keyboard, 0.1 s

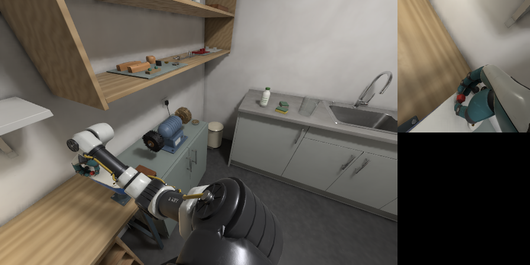R -468 510 390, 0 100 1, -100 0 -9, 22, tips 15 28 124, 24 65 125, 6 65 125, -10 40 66, -21 39 59. Base. Camera 1535, 0 60 80, 100 -1 0

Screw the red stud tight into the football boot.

> q9
